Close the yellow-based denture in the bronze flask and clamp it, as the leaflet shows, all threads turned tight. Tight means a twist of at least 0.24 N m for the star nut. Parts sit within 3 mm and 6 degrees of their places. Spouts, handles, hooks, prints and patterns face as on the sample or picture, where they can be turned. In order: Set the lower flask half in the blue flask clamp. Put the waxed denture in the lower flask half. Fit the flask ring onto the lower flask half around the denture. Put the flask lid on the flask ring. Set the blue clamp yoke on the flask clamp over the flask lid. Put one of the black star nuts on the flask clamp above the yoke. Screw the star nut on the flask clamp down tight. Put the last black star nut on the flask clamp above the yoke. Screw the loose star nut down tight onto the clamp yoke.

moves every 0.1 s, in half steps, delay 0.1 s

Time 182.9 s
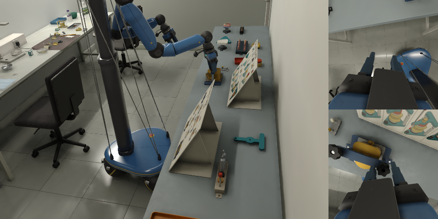C533 R559718695515599504527500404044e471667672 L502705774542591502452524416048e399667769

R496498500495500521500
R497498499495500515500
R497500499497480510500
R500500500500442504500
R499500498500416500500
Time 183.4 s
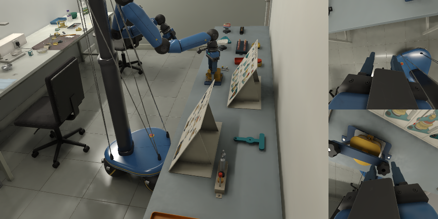C533 R558718695500600500538500408044e481662674 L502705774542591502452524416048e399667769

R500498500500410500500
R500498500500410500500
R500500500500408500500
R500500500500408500500
R500500500500408500500
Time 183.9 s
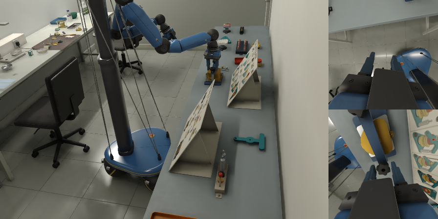C533 R558718694500600500595500469044e481662674 L502705774542591502452524416048e399667769

R500500500499408498500
R500500500499408498500
R498498501500408500500
R498498501500410500500
R500500500500430500500
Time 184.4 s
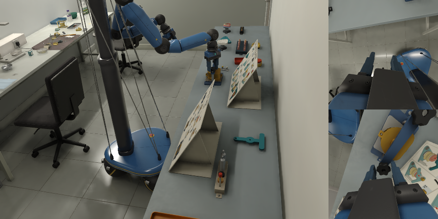C533 R558718695500600500589500546044e481662674 L502705774542591502452524416048e399667769

R500500500500466500500
hold
hold
R499500498500500500485
hold
R500500500
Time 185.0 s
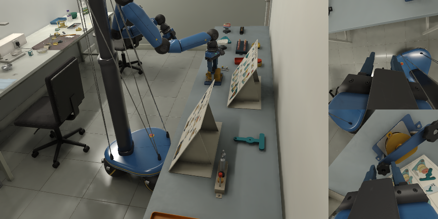C533 R558718694500600500570500572044e481662674 L502705774542591502452524416048e399667769

hold
hold
hold
hold
R500502500500502500493
hold
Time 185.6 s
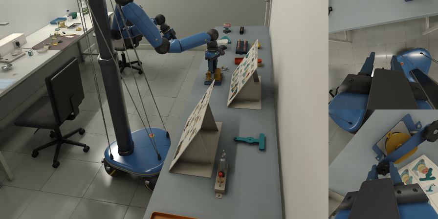C533 R558718695500600500570500572035e481662674 L502705774542591502452524416048e399667769

R500502500500500500504
hold
hold
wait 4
R500502500500546500500
R500502500500592500500
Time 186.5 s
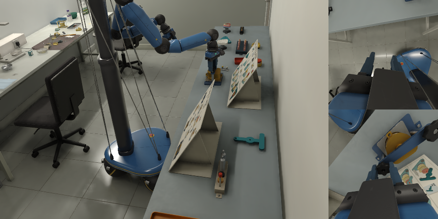C533 R558718695500600500573500568035e481662674 L502705774542591502452524416048e399667769

R500502500500608500500
R500502500500610500500
R500502500500610500500
R500502500500610500500
R500502500500610500500
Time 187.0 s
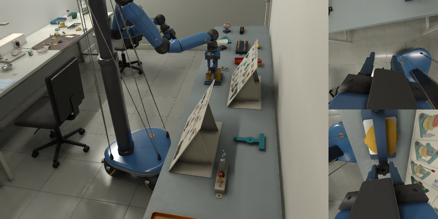C533 R558718695500600500596500474035e481662675 L502705774542591502452524416048e399667769

R500502500500610500500
R500502500500610500500
R500502500500610500500
R500502500500610500500
R500502500500610500500
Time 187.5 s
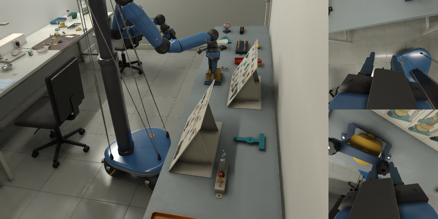C533 R558718695500600500527500404035e481662675 L502705774542591502452524416048e399667769

R500502500500610500500
R500502500500610500500
R500502500500610500500
R500502500500612500500
R500502500500612500500
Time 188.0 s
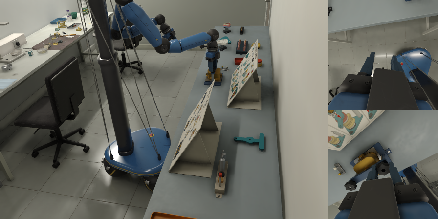C533 R558718695500600500431500428035e481662675 L502705774542591502452524416048e399667769

R500502500500610500500
R500502500500610500500
R500502500500610500500
R500502500500610500500
R500502500500610500500
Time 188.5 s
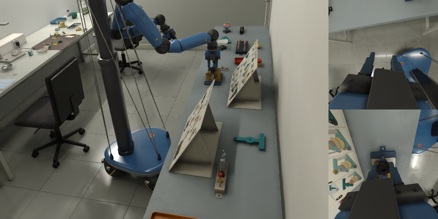C533 R558718695500600500403500523035e481662674 L502705774542591502452524416048e399667769

R500502500500610500500
R500502500500602500500
R500502500500564500500
R500502500500524500500
hold
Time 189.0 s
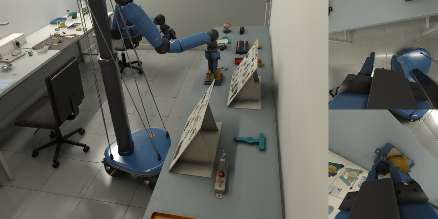C533 R558718695500600500448500586035e481662674 L502705774542591502452524416048e399667769

hold
R500502500500500500510
hold
hold
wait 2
R500500500
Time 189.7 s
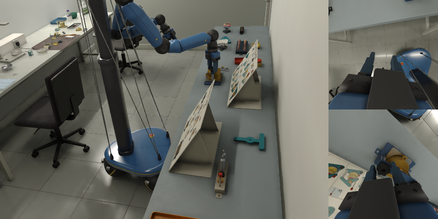C533 R558719695500600500449500586045e481662674 L502705774542591502452524416048e399667769

R498500501500492500500
R497500499500456500500
R500498500500416500500
R500498500500398500500
R500500500500394500500
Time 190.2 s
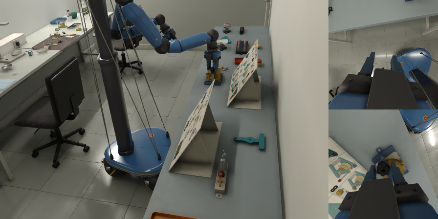C533 R558719695500600500418500557045e481662674 L502705774542591502452524416048e399667769

R500500500500394500500
R500498500500394500500
R500498500500394500500
R500500500500394500500
R500500500500394500500
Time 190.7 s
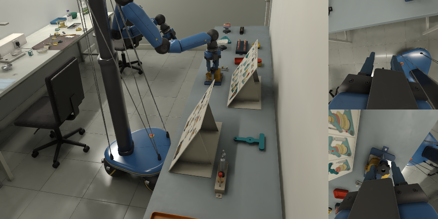C533 R558719695500600500408500461045e481662675 L502705774542591502452524416048e399667769

R500498500500394500500
R500498500500394500500
R500500500500394500500
R500500500500394500500
R499500498500394500500
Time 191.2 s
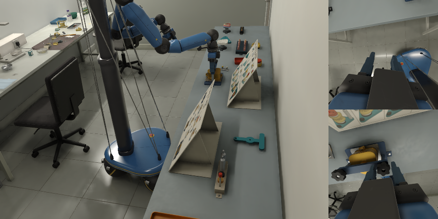C533 R558719695500600500484500401045e481662675 L502705774542591502452524416048e399667769

R499500498500396500500
R498498501500394500500
R498498501500394500500
R500500500500394500500
R500500500500394500500
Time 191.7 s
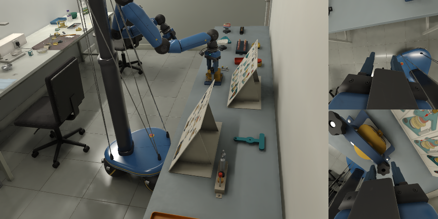C533 R558719695500600500575500434045e481662674 L502705774542591502452524416048e399667769

R500500500500394500500
R500500500500394500500
R500498500500394500500
R500498500499394498500
R500498500499394498500
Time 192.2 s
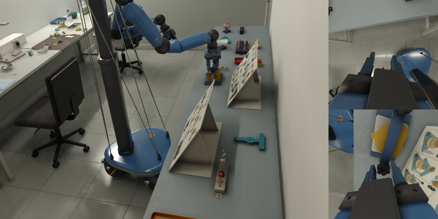C533 R558719695500600500596500528045e481662674 L502705774542591502452524416048e399667769

R500500500500394500500
R500500500500402500500
R500500500500440500500
R500500500500478500500
hold
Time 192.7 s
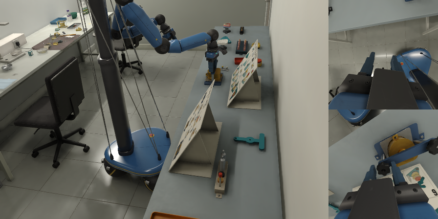C533 R558719695500600500550500586045e481662674 L502705774542591502452524416048e399667769

R500498500500502500484
hold
R500500500500500500500
hold
hold
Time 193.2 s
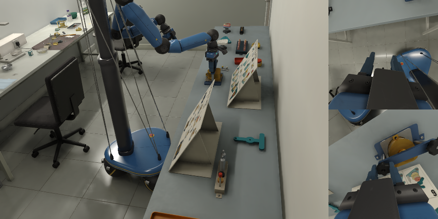C533 R558719695500600500549500587035e481662674 L502705774542591502452524416048e399667769

hold
R500500500500500500493
R500500500500500500504
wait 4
R500500500500544500500
R500500500500590500500
R500500500500606500500
R500500500500606500500
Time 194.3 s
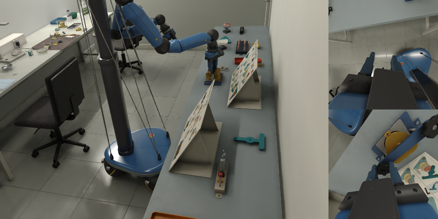C533 R558719695500600500581500558035e481662674 L502705774542591502452524416048e399667769

R500500500500606500500
R500500500500606500500
R500500500500604500500
R500500500500606500500
R500500500500606500500
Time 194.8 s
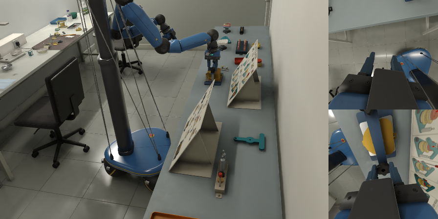C533 R558719695500600500596500473035e481662674 L502705774542591502452524416048e399667769

R500500500500606500500
R500500500500606500500
R500500500500606500500
R500500500500606500500
R500500500500606500500
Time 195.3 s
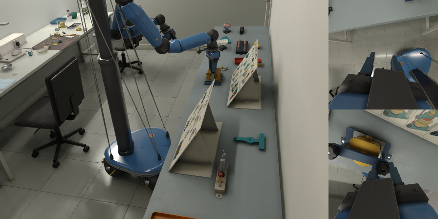C533 R558719695500600500518500402035e481662675 L502705774542591502452524416048e399667769

R500500500500606500500
R500500500500606500500
R500500500500606500500
R500500500500606500500
R500500500500606500500
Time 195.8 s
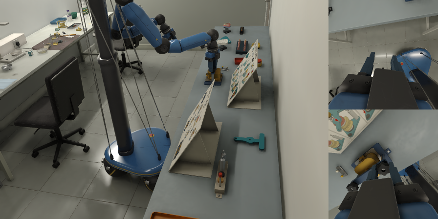C533 R558719695500600500427500432035e481662675 L502705774542591502452524416048e399667769

R500500500500606500500
R500500500500606500500
R500500500500606500500
R500500500500606500500
R500500500500606500500
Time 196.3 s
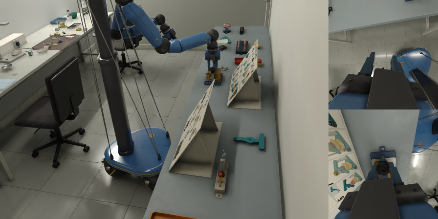C533 R558719695500600500403500526035e481662675 L502705774542591502452524416048e399667769

R499500498500606500500
R499500498500598500510
R500500500500562500500
hold
hold
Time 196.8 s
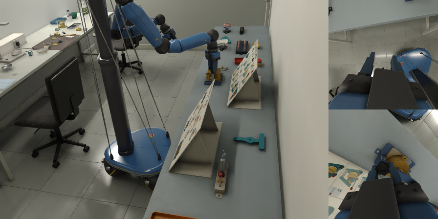C533 R558719695500600500449500586035e481662674 L502705774542591502452524416048e399667769

hold
hold
hold
hold
R497498499500456500500
R499498498500412500500
